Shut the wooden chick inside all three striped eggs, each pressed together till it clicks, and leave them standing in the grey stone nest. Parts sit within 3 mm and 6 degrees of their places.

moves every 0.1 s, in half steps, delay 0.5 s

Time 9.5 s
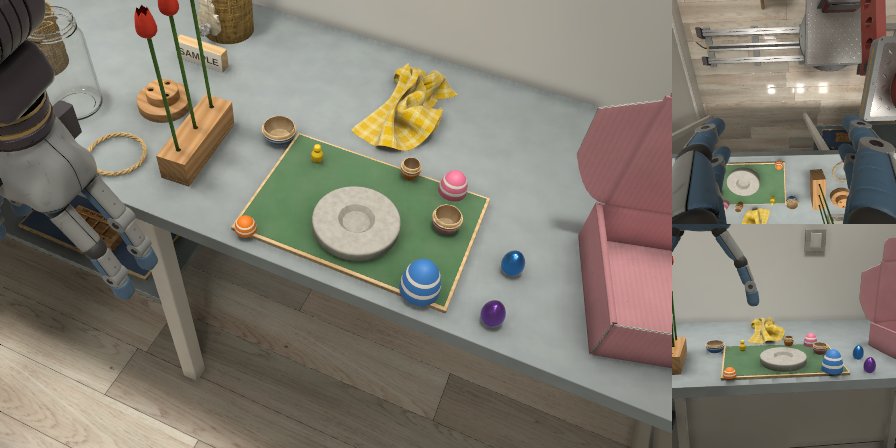C551 R442622347499600499408500540126t518426647i518574647m482574647r482426647e364513372

hold
B500496500
B500484500
B500468500
B500454500
B500444500
B500440500
B500440500
B500447500
B500458500
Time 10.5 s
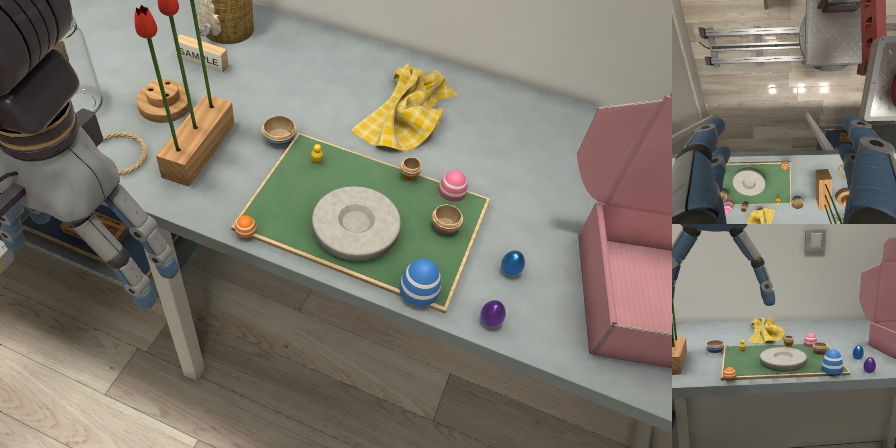C551 R450622344500600499408500540126t518426647i518574647m482574647r482426647e369513369

B500472500
hold
hold
hold
hold
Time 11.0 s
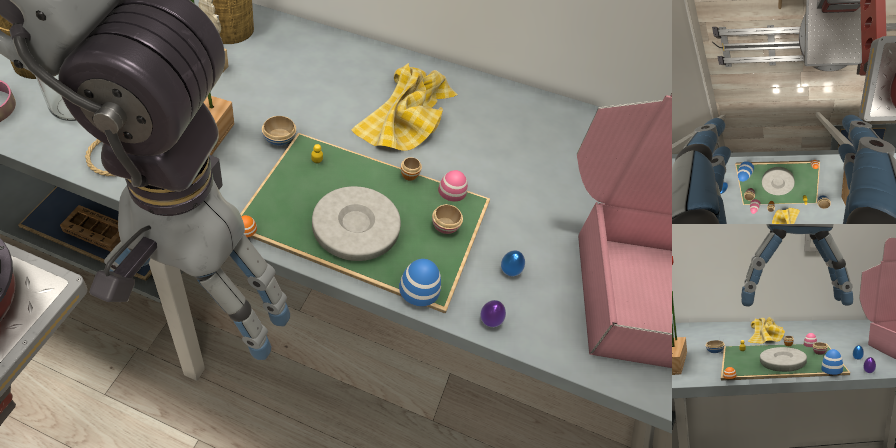C551 R476622333499600499408500540126t518426647i518574647m482574647r482426647e396513358

hold
hold
hold
hold
hold
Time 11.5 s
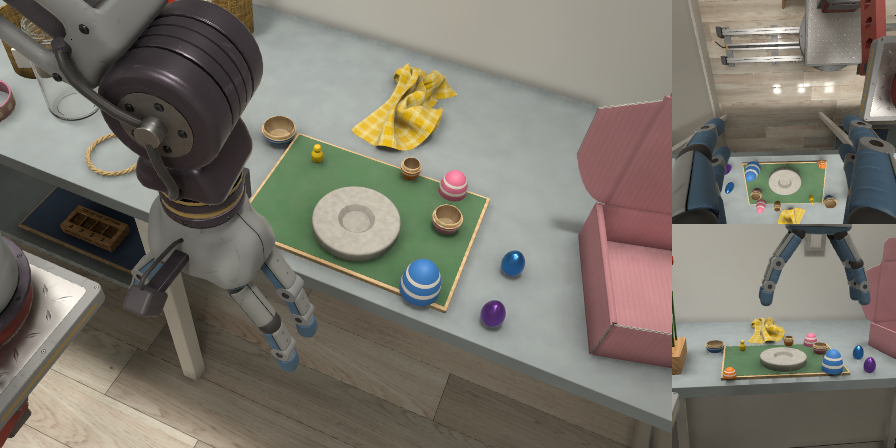C551 R481622331499600499408500540126t518426647i518574647m482574647r482426647e403513355

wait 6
R503504518t500502500i500499500m500499500r500501500
R508510540t500505500i500495500m500495500r500505500
R513516569t500508500i500492500m500492500r500508500
R517522589t500510500i500490500m500490500r500510500
R518524603t500510500i500490500m500490500r500510500
R520526607t500508500i500489500m500489500r500511500
R520524607t500506500i500489500m500489500r500511500
R520526607t500505500i500489500m500489500r500511500
